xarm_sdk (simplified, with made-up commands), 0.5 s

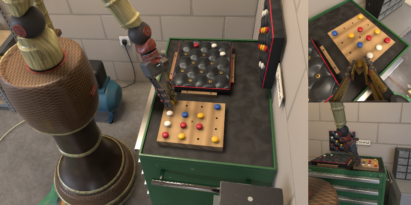R 593 -132 28, 38 -31 -87, -62 -79 1, 23. Camera 770 -910 899, -20 64 -74, 98 18 -11
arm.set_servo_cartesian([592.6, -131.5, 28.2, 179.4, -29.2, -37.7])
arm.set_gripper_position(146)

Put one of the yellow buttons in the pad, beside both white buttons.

arm.set_servo_cartesian([593.3, -130.4, 44.8, 179.8, -29.2, -37.9])
arm.set_gripper_position(0)
